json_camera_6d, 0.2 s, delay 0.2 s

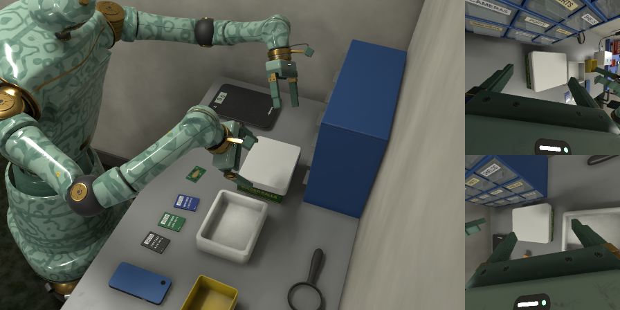R 44 16 1232, 56 38 74, -13 92 -38, 110. L 155 -148 1411, 14 99 4, -52 11 -85, 110. Camera 1067, 4 -70 -71
{"right": {"position": [0.044, 0.016, 1.232], "rotation": [0.821, -0.116, -0.559, -0.127, 0.918, -0.376], "gripper": 0.110}, "left": {"position": [0.155, -0.148, 1.411], "rotation": [0.845, -0.099, -0.525, -0.515, 0.108, -0.850], "gripper": 0.110}}

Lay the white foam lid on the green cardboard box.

{"done": true}
